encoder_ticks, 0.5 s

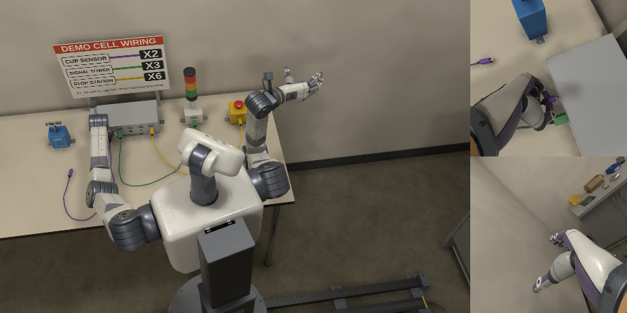R joints 44 11 9 143 -64 -100 77, 377 -483 501, 76 -64 -14, -64 -77 4, 96, tips 15 -12 123, 21 106 124, 4 106 125, -13 107 122, -28 104 102. L joints 52 11 -29 50 23 -80 103, 734 190 31, 22 -57 -79, -18 -82 54, 2, tips 18 -35 106, 18 -59 107, 7 -45 62, -10 -43 56, -22 -42 51. Torso joints 678. Base. Camera -609 195 1647, 53 -23 -81, -39 -92 1
2544,2170,2149,3675,1316,911,2927,96,15,-12,123,21,106,124,4,106,125,-13,107,122,-28,104,102,2638,2176,1721,2615,2310,1140,3219,2,18,-35,106,18,-59,107,7,-45,62,-10,-43,56,-22,-42,51,678,0,0,2048

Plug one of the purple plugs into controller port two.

2543,2169,2150,3672,1317,913,2930,96,15,-12,123,21,106,124,4,106,125,-13,107,122,-28,104,102,2665,2156,1719,2558,2306,1162,3211,0,20,-48,99,20,-48,101,7,-45,62,-10,-42,56,-21,-42,51,678,0,0,2048
